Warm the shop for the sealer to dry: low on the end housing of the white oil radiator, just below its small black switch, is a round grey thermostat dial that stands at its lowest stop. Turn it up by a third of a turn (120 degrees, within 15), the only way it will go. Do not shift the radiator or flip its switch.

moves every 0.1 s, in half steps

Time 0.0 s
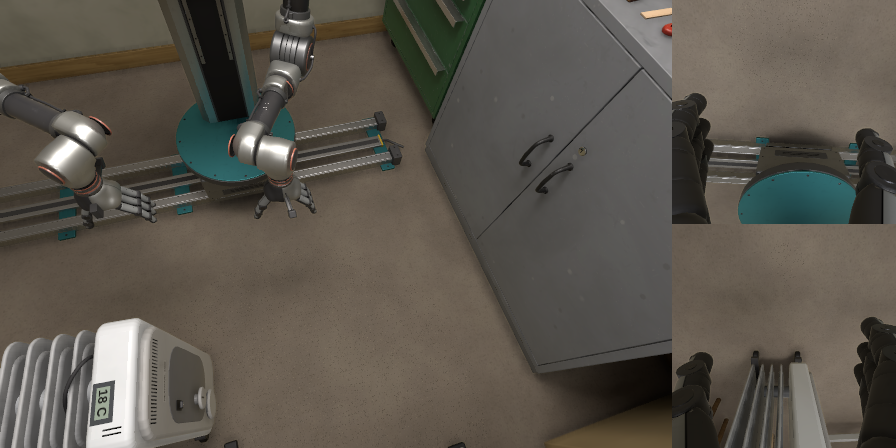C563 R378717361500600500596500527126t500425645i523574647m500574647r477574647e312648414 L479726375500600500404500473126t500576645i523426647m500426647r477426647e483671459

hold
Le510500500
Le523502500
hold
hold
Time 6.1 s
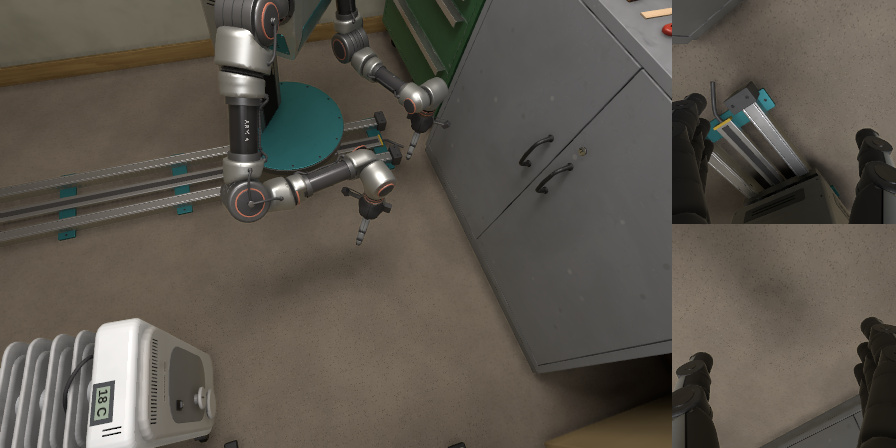C563 R541763385500600500536500593126t500425645i523574647m500574647r477574647e459694364 L590772475500600500464500407126t500576645i523426647m500426647r477426647e527717531

hold
hold
R494502479498498507500t500501500i500499500m500499500r500499500 L500498500
R485500456493496513500t500507500i500493500m500493500r500493500 L502496499499502498500
R477498432490494520500t500512500i500488500m500488500r500488500 L506492498500504497500
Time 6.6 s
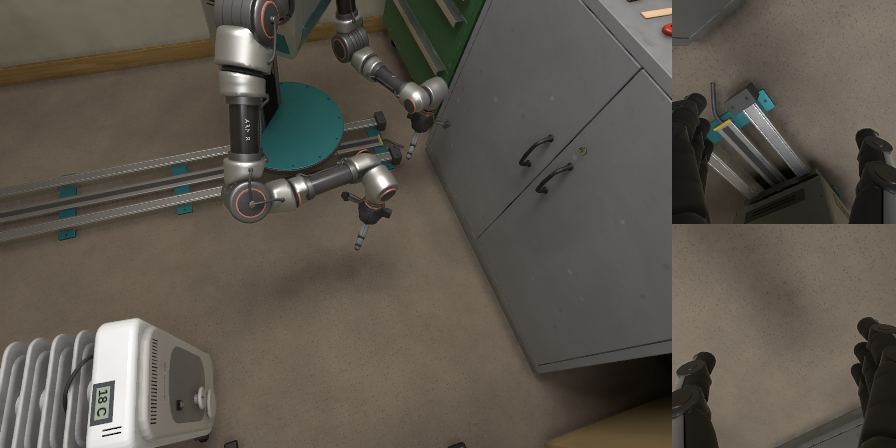C563 R538764379493600496534506594122t500429646i523569647m500569647r477569647e460693363 L591772475501600500463500407126t500576645i523426647m500426647r477426647e527717531

R472496415488494527500t500511500i500489500m500489500r500489500 L509488498499506496500
R467492409488494530500t500509499i500490499m500490499r500490499 L512484496498508494500
R464486409489496529500t500507499i500489499m500489499r500489499 L512482496499508493500
R463484412489496529500t500506500i500496500m500496500r500496500 L513476494499510493500
R462482410489496529500t500506500i500495500m500495500r500495500 L515472493499512493500
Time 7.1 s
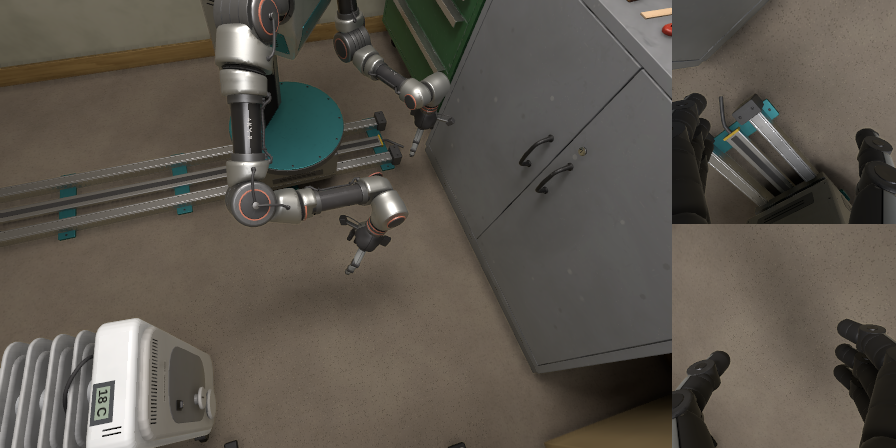C563 R527760351464592485524524594094t500442645i523554647m500554647r477554647e465684355 L594765473508600498454502411126t500576645i523426647m500426647r477426647e529717532

R459478413491498527500t500502500i500498500m500498500r500498500 L515470493500512490500
R458476414493500526500t500503501i500494500m500494500r500494500 L515470493500514490500
R457474417493500526500t500500499i500499500m500499500r500499500 L517466492500514490500
R457474417493498526500t500503499i500499500m500499500r500499500 L517464492499516488500
R456472418493500526500t500511500i500495500m500495500r500495500 L514462492499516488500
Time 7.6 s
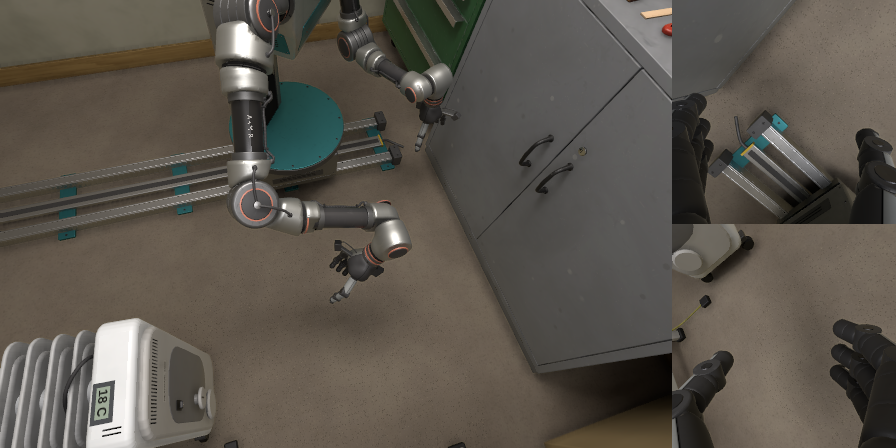C563 R515753329445581480517534592087t500445645i523550647m500550647r477550647e466679351 L599757471517598496443506418126t500576645i523426647m500426647r477426647e531716533

R454468419493502526500t500502500i500501500m500501500r500501500 L514460492499516488500e517500512
R452468420494500525500t500501500 L514460492500518487500e520498512
R451466422494500525500 L511460491500518487500e516498510
R451464424494502525500i500501500m500501500r500501500 L508460491500518487500
R449462426495502522500 L509460493501518489500
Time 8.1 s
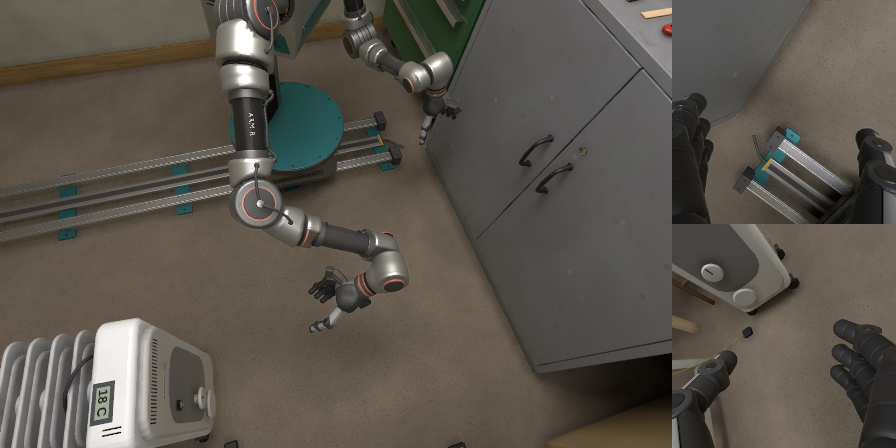C563 R501743308427565478509541591085t500448645i523551647m500551647r477551647e469674348 L602745469528596492431514429126t500576645i523426647m500426647r477426647e536716536

R447460427495502522500 L507458492501518489500
R446460428493502523500 L505458493500518487500
R446458431494502525500 L505462493501516489500
R447454432496502524500 L502464493501516489500
R446452435496500524500 L502464493501516489500
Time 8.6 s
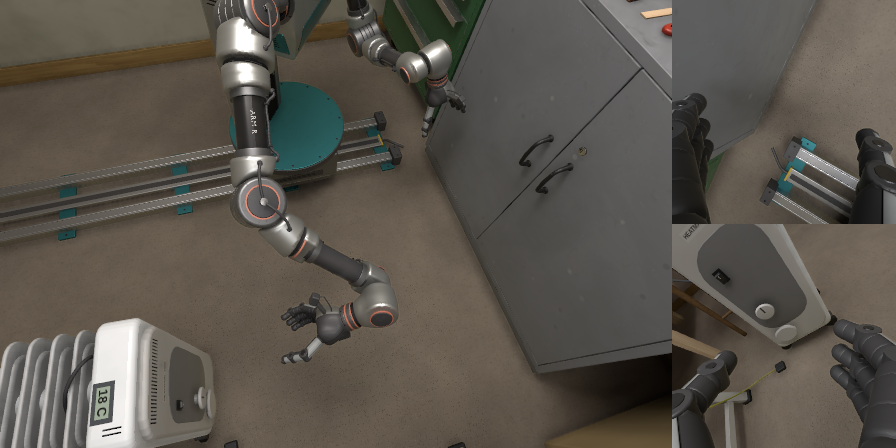C563 R485730288414546478502546589085t500448645i523551647m500551647r477551647e471669346 L603734467537592488423523441126t500576645i523426647m500426647r477426647e539715538

R445450437495500522500 L501464494501516489500e517496512
R445448439495502522500 L499468496503514490500e517496512
R445444444494502525500 L498472497501514492500
R447440445495502527500 L499472496501514492500
R448434450494502525500 L498474497501512492500
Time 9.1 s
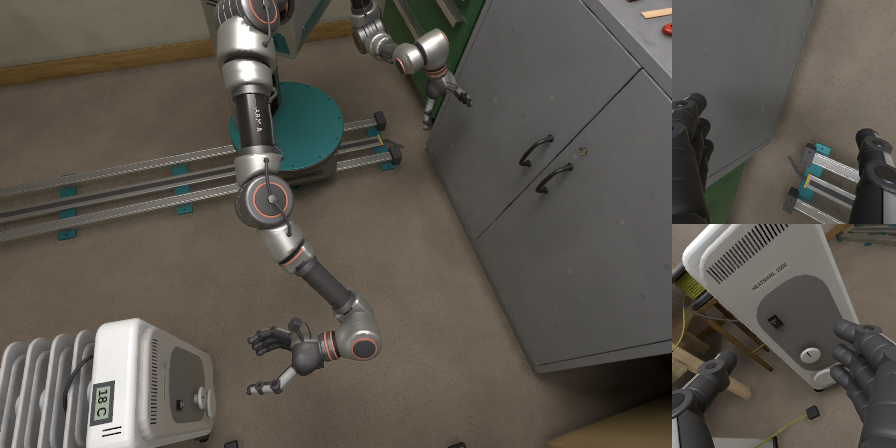C563 R469714272405524479493549587085t500448645i523551647m500551647r477551647e474667345 L603725465544589484418532452126t500576645i523426647m500426647r477426647e543714540

R450432453494500525500 L498478497502510493500
R451430457495500527500 L499482498501508494500
R459436464497502522500 L499486498501506494500
R466446470496502518500 L497488500502506496500
R477458477496500514500 L497492500500504497500
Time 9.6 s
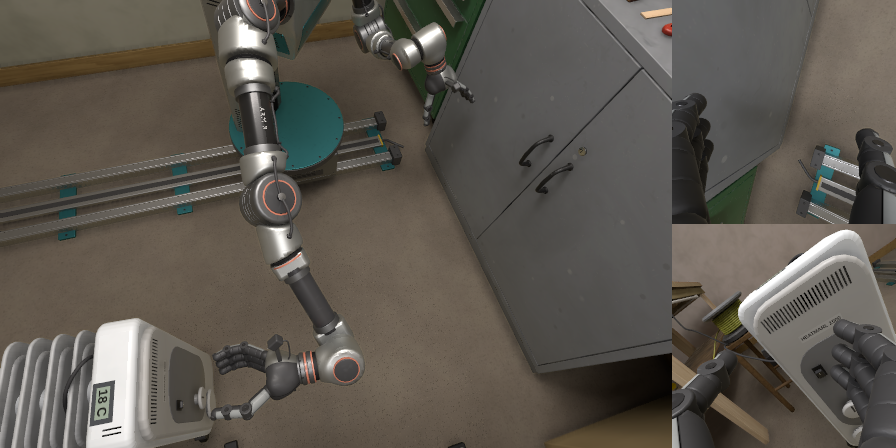C563 R457696262402503481485550585085t500448645i523551647m500551647r477551647e478665344 L603720465547586482417536459126t500576645i523426647m500426647r477426647e545714541

R485470484497498510500 L499496498
R491484492 L500498500500502500500
R498496497500500503500
L500500500
hold
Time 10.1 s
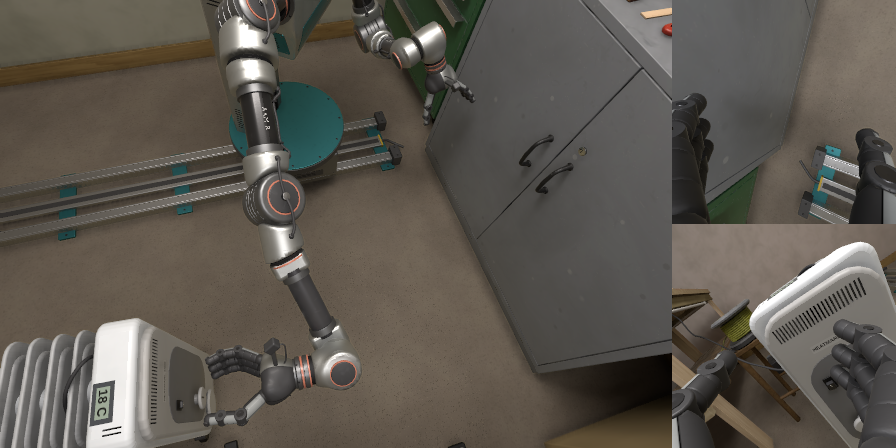C563 R456693260402500480483550585085t500448645i523551647m500551647r477551647e479665345 L602720465547586481416537459126t500576645i523426647m500426647r477426647e545714541

hold
R498504501e492498496 L500504500
R500512500e492506496 L500512500e504510502
R500520500e497520500 L500520500e504520502
R500530500e500530500 L500528500e502528499
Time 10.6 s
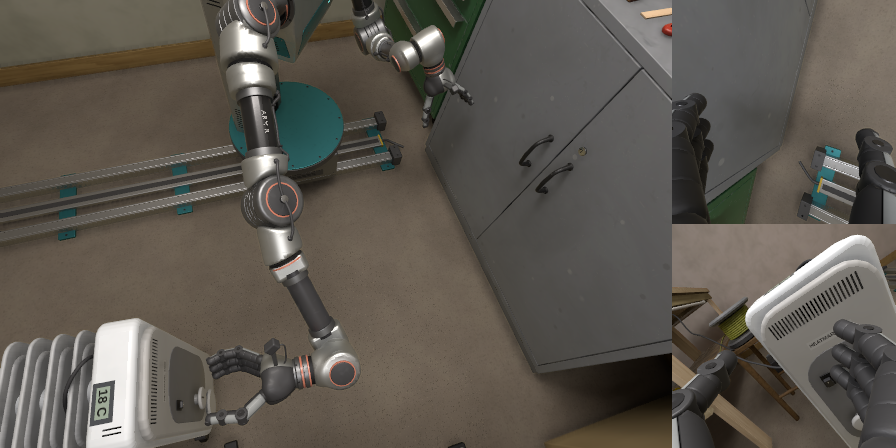C563 R456696260402500480483550585085t500448645i523551647m500551647r477551647e478667344 L602724465547586481416537459126t500576645i523426647m500426647r477426647e545716542

R500538500e500536500 L500536500e500536500
R502544499e504544502 L500544500e500540500
R502548499e512550506 L500550500e497544502
R500552500e519556511 L500552500e495544504
R500546500e509548505 L500546500e498542501
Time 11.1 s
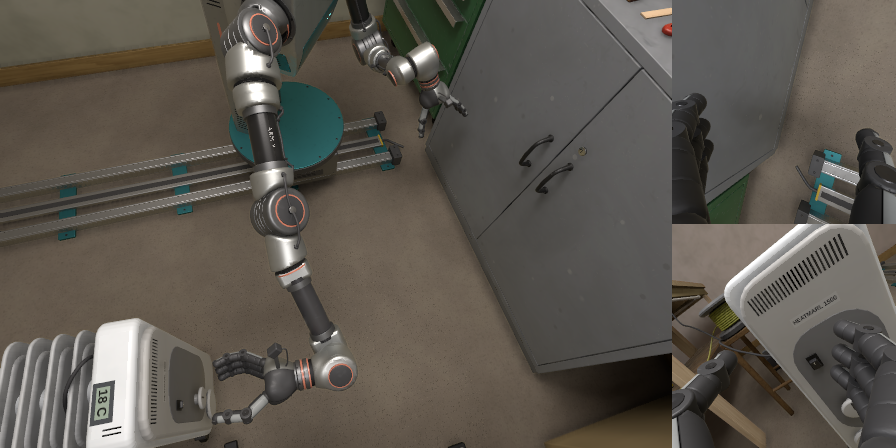C563 R456710260402500480483550585085t500448645i523551647m500551647r477551647e481680346 L602737465547586481416537459126t500576645i523426647m500426647r477426647e545728542

R500540500e496540498 L500540500e502540499
R500538500e496538498 L500538500e502540499
R500540500e500540500 L500540500e500540500
R500542500e505544503 L500542500e498540501
R500540500e503540500 L500540500e500540500
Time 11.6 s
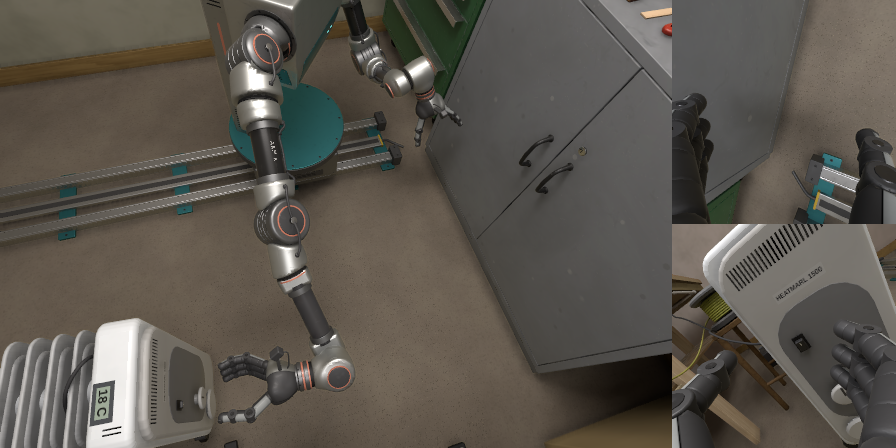C563 R456721260402500480483550585085t500448645i523551647m500551647r477551647e481691346 L602748465547586481416537459126t500576645i523426647m500426647r477426647e545739542

R500538500e495536497 L500538500e502540499
R500540500e499540498 L500540500e500540500
R500540500e500540500 L500540500e500540500
R502540499e504542502 L500542500e500540500
R499540498e500540500 L500540500e500540500
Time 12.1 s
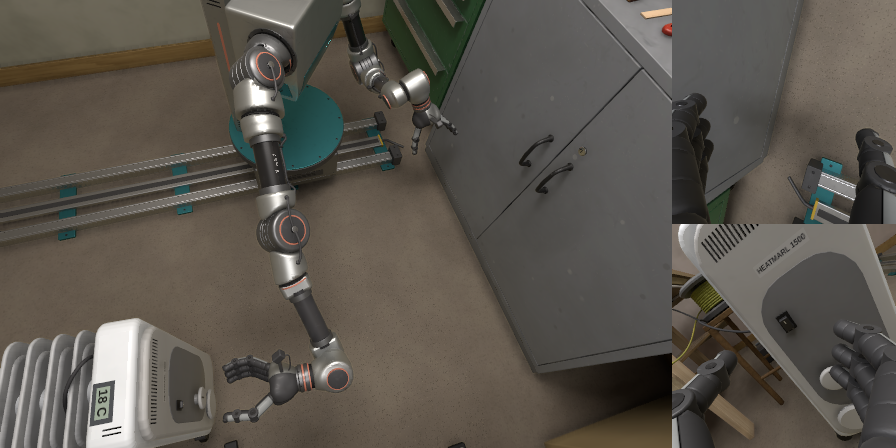C563 R456732260402500480483550585085t500448645i523551647m500551647r477551647e481703346 L602759465547586481416537459126t500576645i523426647m500426647r477426647e545750542

R500542500e500542500 L500540500e500540500
R500538500e497538500 L500538500e500540500
R500540500e500540500 L500540500e500540500
R500540500e503542500 L500542500e500540500
R500542500e501542502 L500542500e500540500
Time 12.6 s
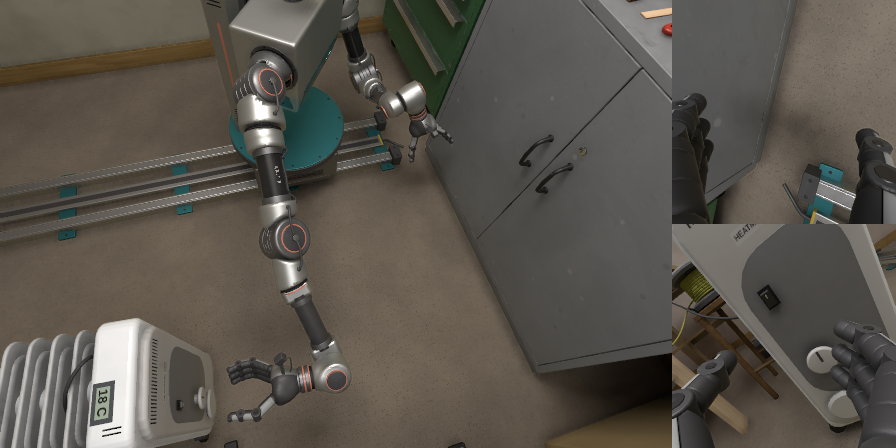C563 R456743260402500480483550585085t500448645i523551647m500551647r477551647e481714346 L602771465547586481416537459126t500576645i523426647m500426647r477426647e545761542

R500540500e500540500 L501540502e500540500
R500538500e496538498 L501538502e500540500
R500538500e499538498 L500538500e499540498
R500540500e500538500 L499538498e499540498
R500540500e500540500 L500540500e500540500
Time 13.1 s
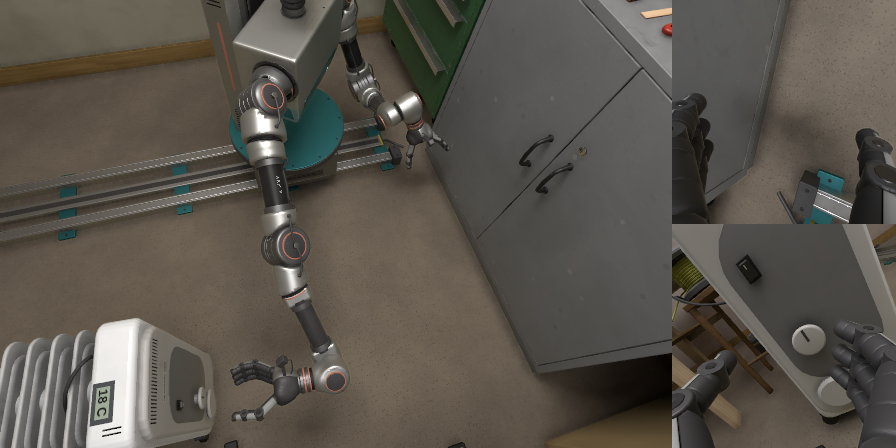C563 R456754260402500480483550585085t500448645i523551647m500551647r477551647e481725346 L602782465547586481416537459126t500576645i523426647m500426647r477426647e545773542

R500540500e500540500 L500540500e501540502
R500538500e499538498 L500538500e502540499
R502534499e489532493 L500534500e503538498
R500526500e479524489 L500526500e505538496
R500518500e485518494 L500518500e502526496
